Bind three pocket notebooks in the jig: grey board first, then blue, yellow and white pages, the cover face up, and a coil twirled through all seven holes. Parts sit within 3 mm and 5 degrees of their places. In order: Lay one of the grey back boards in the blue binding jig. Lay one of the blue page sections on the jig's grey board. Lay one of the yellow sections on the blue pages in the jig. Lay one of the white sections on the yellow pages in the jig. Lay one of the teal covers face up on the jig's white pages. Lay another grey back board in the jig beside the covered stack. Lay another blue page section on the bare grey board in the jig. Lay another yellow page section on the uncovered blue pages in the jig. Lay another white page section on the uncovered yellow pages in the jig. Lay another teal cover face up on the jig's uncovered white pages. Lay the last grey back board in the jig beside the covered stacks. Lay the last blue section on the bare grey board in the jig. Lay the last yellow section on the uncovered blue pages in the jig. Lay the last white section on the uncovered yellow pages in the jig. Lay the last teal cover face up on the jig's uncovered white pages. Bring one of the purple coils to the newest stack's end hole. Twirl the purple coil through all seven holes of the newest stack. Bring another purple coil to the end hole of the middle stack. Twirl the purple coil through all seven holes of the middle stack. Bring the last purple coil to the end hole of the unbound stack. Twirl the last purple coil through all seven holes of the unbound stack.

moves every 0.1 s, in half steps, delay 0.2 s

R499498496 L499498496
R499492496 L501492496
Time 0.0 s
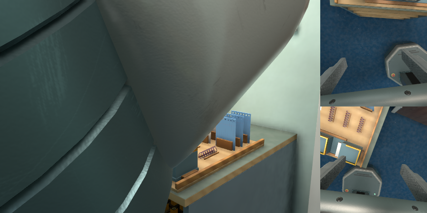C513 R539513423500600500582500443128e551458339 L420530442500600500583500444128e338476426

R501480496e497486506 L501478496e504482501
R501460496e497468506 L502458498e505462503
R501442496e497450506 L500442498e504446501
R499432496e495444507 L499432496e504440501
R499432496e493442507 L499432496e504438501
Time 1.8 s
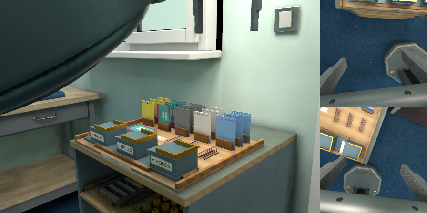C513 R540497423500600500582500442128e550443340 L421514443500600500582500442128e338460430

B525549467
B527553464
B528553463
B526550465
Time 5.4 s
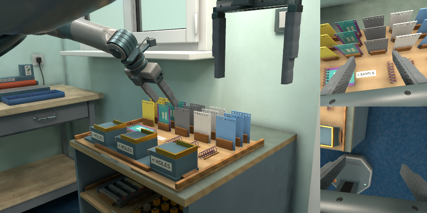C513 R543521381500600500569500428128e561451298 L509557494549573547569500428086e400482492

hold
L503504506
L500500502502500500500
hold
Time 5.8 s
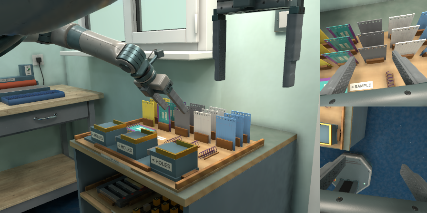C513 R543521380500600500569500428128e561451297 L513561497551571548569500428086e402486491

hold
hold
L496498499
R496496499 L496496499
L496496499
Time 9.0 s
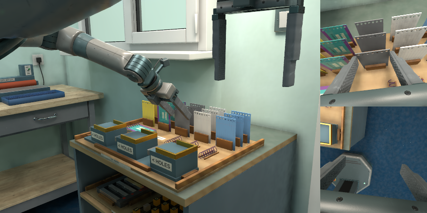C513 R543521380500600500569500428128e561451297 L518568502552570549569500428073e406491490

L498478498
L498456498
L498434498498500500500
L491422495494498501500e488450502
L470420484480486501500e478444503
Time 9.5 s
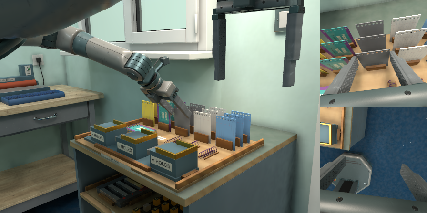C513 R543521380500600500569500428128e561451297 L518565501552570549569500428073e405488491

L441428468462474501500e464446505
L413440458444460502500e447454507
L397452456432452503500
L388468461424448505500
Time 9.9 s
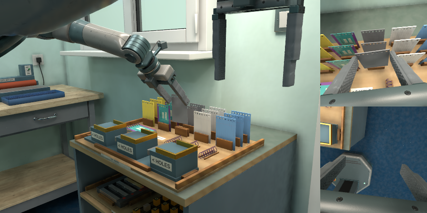C513 R543521380500600500569500428128e561451297 L513553499548576544575491434073e400479491

L385480472422446503500
L386490481420444503500
L387498489420444503500
L388504495420444503500e400524504
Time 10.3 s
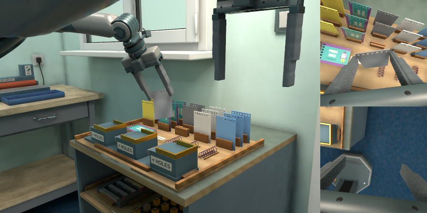C513 R543521380500600500569500428128e561451297 L496548493537590522589471466073e385478493

L387510500420444503500
L387516502420444503500
L385524504422444503500
L386532506422446503500
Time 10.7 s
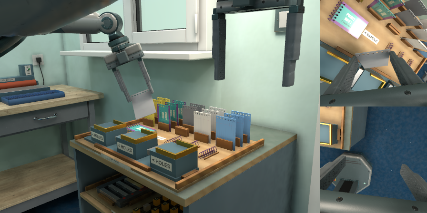C513 R543521380500600500569500428128e561451297 L478549492534594492594467509073e367482493

L386540510422446503500
L386552510426448502500
L392562509432452503500
L410562506448464503500
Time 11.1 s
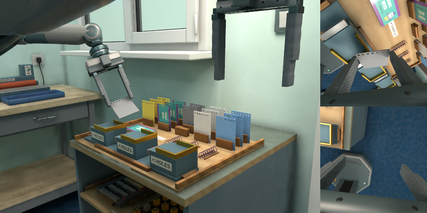C513 R543521380500600500569500428128e561451297 L460555494540584464585481549073e350491490

L434552503464476501500
L462532499480486501500
hold
L495504497
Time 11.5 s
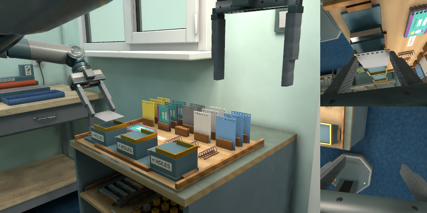C513 R543521381500600500569500428128e561451297 L446564495548572450573498568073e341497487

hold
hold
hold
hold
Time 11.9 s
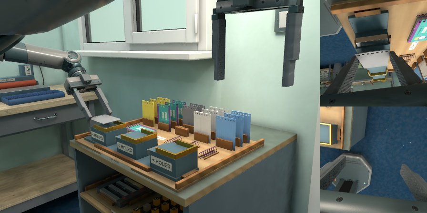C513 R543521381500600500569500428128e561451297 L444566495549571449572500569073e340497487

hold
hold
L501498496
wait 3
L500500498505502503500
L502504498507502507500
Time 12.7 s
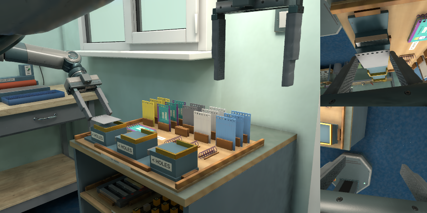C513 R543521381500600500569500428128e561451297 L445566495549571449572500569073e340497487

L503510495507502507500
L507514491505500505500
L509516489
L508518487
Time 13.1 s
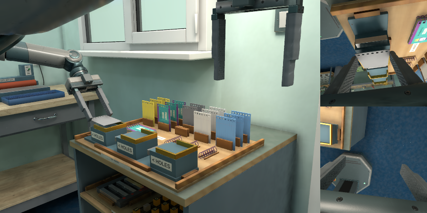C513 R543521380500600500569500428128e561451297 L445567495546574451573501569073e342497487

L507514489
L505510491e513500504
hold
L501500496
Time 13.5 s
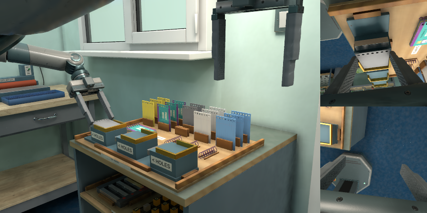C513 R543521381500600500569500428128e561451297 L446570493546574451573501569073e343498488

hold
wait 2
L498498498500500500513
hold
hold
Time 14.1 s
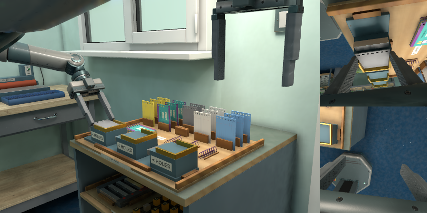C513 R543521380500600500569500428128e561451297 L447571493546574451573501569073e343497488

hold
L498486498
L496464503
L508438499508506499500
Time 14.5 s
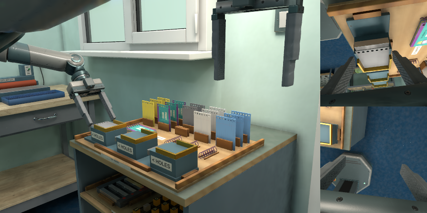C513 R543521380500600500569500428128e561451297 L446570493546574451573501569086e343497488

L533416487520514499500
L570418468538528499500
L610442448554542499500e593458529
L638468434568550499500e632456532
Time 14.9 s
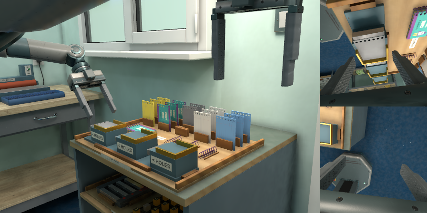C513 R542521381500600500569500428128e561451297 L450560492543578455577495564086e344493488

L654484430576556497500e655452529
L660488427578558495500e674450520
L660488427580560495500e687448508
L662486429580560495500e695450495
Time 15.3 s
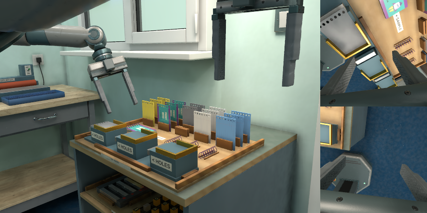C513 R543521380500600500569500428128e561451297 L474556482533592477591475533086e366486493

L664486431580560495500e707450477
L666490432580560495500e709456461
L667494436580560495500e704462445
L664498443580558495500
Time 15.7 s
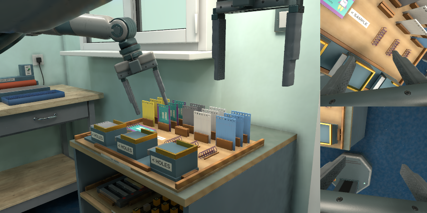C513 R543521380500600500569500428128e561451297 L500555471532594508594469488086e398478492

L661504449580558495500
L657508456578558495500e672502414
L654514462576558495500e655512410
L632522478564548495500e622524422
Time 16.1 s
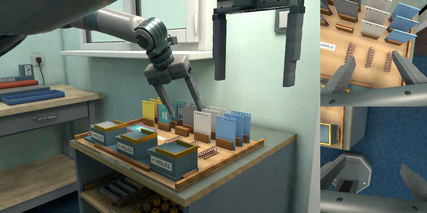C513 R543521380500600500569500428128e561451297 L530556462542582538581485443086e428474480

L598532496544532496500e581534446
L558530510e543532472
L526522515e520524487
hold
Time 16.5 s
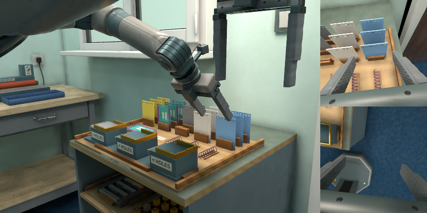C513 R543521380500600500569500428128e561451297 L545560460551571548569499428086e445477470

hold
hold
hold
hold
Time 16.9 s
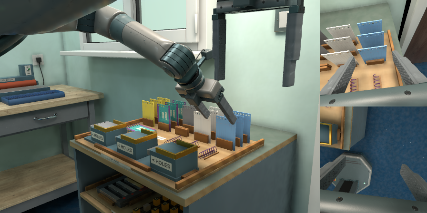C513 R543521380500600500569500428128e561451297 L546561462551571549569500427086e445479470

hold
L494500503
L492500503
hold
hold
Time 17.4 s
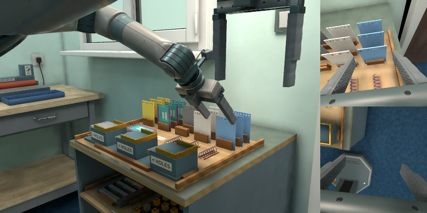C513 R543521380500600500569500428128e561451297 L546561462551571549569500428086e445479470

hold
L498500502
L503506506
L510514511
L516524516
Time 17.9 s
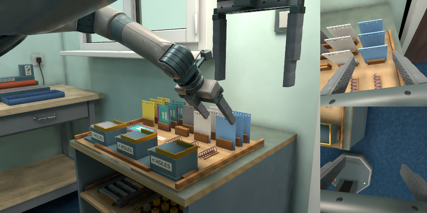C513 R543521380500600500569500428128e561451297 L546562462551571549569500428086e445479470

L521530519
L521528519
L516524516
L510516511
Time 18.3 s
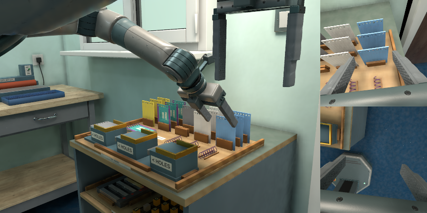C513 R543521380500600500569500428128e561451297 L549566465551571549569500428086e447483469

hold
hold
hold
hold
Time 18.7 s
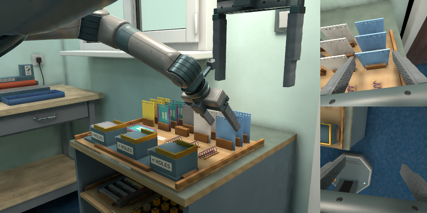C513 R543521380500600500569500428128e561451297 L551568467551571549569500428086e447485469

L498498500500500500485
hold
hold
hold
L496486501
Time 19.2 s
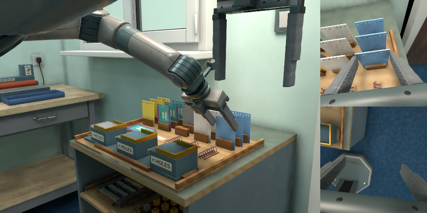C513 R543521380500600500569500428128e561451297 L551569467551571549569500428073e447485469

L496468501e498480500
L496446501e496466501
L496428499e492452501
L479422495492494499500e481448509
L452424489476482499500e465450521
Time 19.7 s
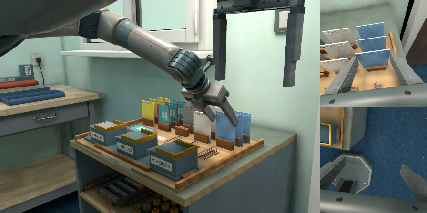C513 R543521380500600500569500428128e561451297 L551562467551571549569500428073e446480469

L417434485458470502500e439456539
L387444483440458502500e415466554
L362456493430452504500e388480568
L348470507424448503500e361498578
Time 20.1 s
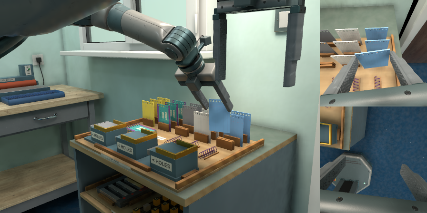C513 R543521380500600500569500428128e561451297 L541551465545579541578488438073e438472474

L340482526424446503500e345516578
L338492541422446503500e329530574
L337500551422446505500e317544566
L336504555422446505500e315548552
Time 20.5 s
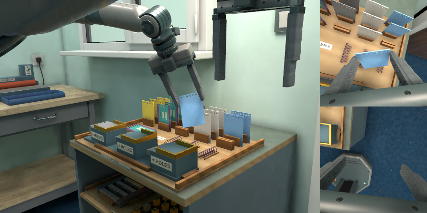C513 R543521380500600500569500428128e561451297 L517548467536592518591469472073e414473486

L338510557424446505500
L341514558426448502500
L343522560428450502500
L347528562430450502500
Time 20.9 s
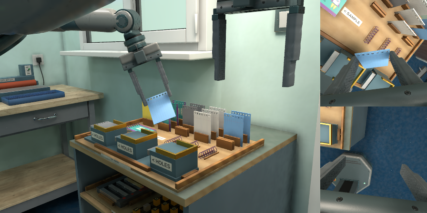C513 R543521380500600500569500428128e561451297 L491549476534593488594468514073e384480494

L349534563432452503500e349552489
L353538563434454503500
L359546560440458502500
L368554553446462501500
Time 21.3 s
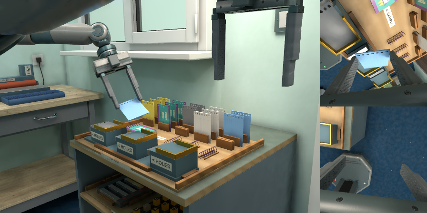C513 R543521380500600500569500428128e561451297 L467554486540584463585481548073e357490492

L387556544458468502500
L414550532470478502500
L444534520482486502500
L471520508490494501500
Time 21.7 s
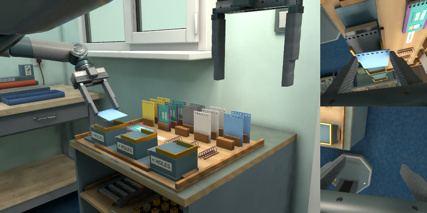C513 R543521381500600500569500428128e561451297 L448563494548573451574496567073e342496488

hold
hold
hold
hold
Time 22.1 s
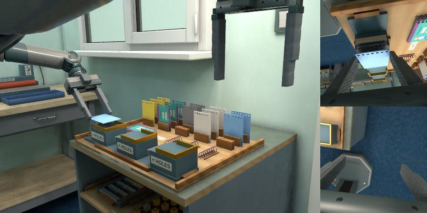C513 R543521381500600500569500428128e561451297 L444566496549571449573500569073e340498487

hold
hold
L503496494
hold
L503496494
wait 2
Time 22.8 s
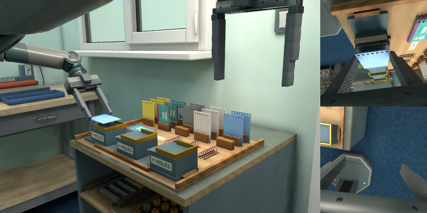C513 R543521381500600500569500428128e561451297 L445566495549571449573500569073e341498487

hold
L499500496505500505500
L501504496507498509500
L503510494
L507512491
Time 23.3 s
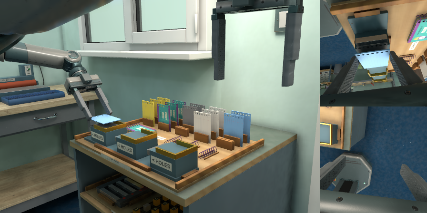C513 R543521381500600500569500428128e561451297 L445566495547573450573500569073e341497487

L509516489502500502500
L510516486
L509512489
L505508491
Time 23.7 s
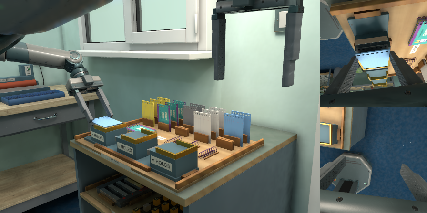C513 R543521380500600500569500428128e561451297 L446569494546574451572501569073e342498487

L503504494
hold
hold
hold
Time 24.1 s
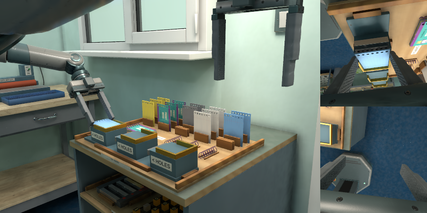C513 R543521380500600500569500428128e561451297 L447570493546574452572501569073e342498488

L500498498500500500513
hold
hold
hold
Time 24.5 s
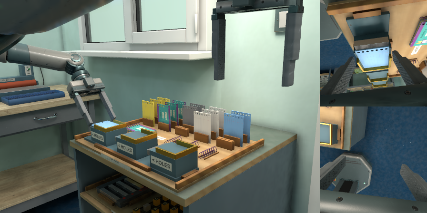C513 R543521380500600500569500428128e561451297 L447570493546574451572501569086e342498488

L498494498
L496476501
L495452505502502500500
L500428516514512500500e505466503
L508414527530524498500
L521430537550538497500
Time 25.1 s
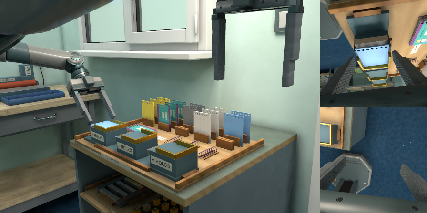C513 R543521381500600500569500428128e561451297 L446566494546575452572500569086e342496487

L532454542564548497500
L539478545572554498500
L543486549576556497500
L545490550578556497500
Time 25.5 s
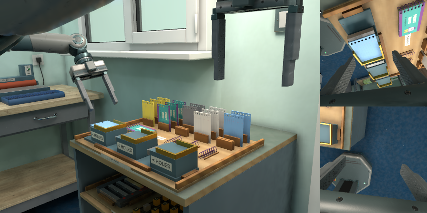C513 R543521380500600500569500428128e561451297 L449556500538585465585483550086e347490489

L548490552578558497500
L548490552578558497500
L552490551578558497500e535484507
L552494553578558497500
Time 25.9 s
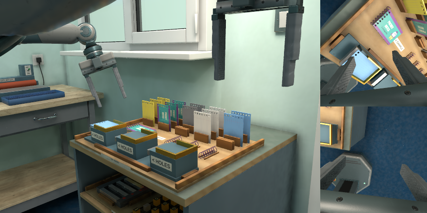C513 R543521380500600500569500428128e561451297 L457555508532594493594469511086e353487491

L556496555578558495500
L556500557578558495500
L559504558578558495500
L561512560578556497500
